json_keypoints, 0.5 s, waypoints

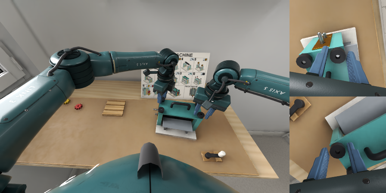R 401 -237 152, -1 -1 -100, 43 90 -1, 36. L 492 -71 150, -1 -1 -100, 83 -56 0, 36. Base. Camera 111 3 542, 71 2 -71, 3 -100 0
{"right": {"points": [402.1, -236.5, 272.2, 389.3, -262.4, 152.4, 413.4, -212.2, 151.9]}, "left": {"points": [492.8, -70.1, 270.2, 515.0, -86.4, 150.1, 468.9, -55.4, 150.3]}, "base": [0.0, 0.0, 0.000]}

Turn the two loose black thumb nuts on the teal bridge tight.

{"right": {"points": [401.9, -237.7, 271.5, 418.3, -259.8, 151.5, 384.4, -215.6, 151.6]}, "left": {"points": [490.1, -70.6, 269.8, 514.7, -58.0, 149.8, 466.1, -85.0, 149.9]}, "base": [0.0, 0.3, -0.001]}
